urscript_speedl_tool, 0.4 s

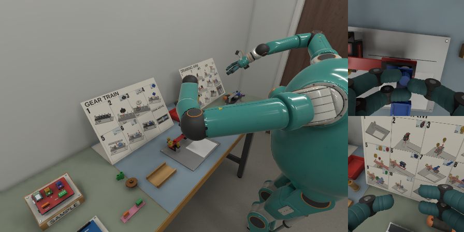R 341 354 1149, -73 63 27, 33 -1 94, 30, tips 0 -24 129, 12 23 131, -12 23 131. L 67 504 732, 1 100 0, 61 -1 79, 0, tips 0 10 129, 12 -13 131, -12 0 127. Base. Camera 589, -1 51 86, 100 2 0

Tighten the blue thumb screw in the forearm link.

speedl(in_tool([0.000, 0.000, 0.000, 0.00, 0.00, 0.00]), a=5) # right
rq_move(195) # right
set_thumb([0.000, 0.000, 0.000]) # right
set_index([0.000, 0.000, 0.000]) # right
set_middle([0.000, 0.000, 0.000]) # right
speedl(in_tool([0.003, -0.010, 0.000, 0.00, 0.01, 2.08]), a=5) # left
rq_move(255) # left
set_thumb([0.000, 0.000, 0.000]) # left
set_index([0.000, 0.000, 0.000]) # left
set_middle([0.000, 0.000, 0.000]) # left
set_base([0.000, 0.000, 0.000])
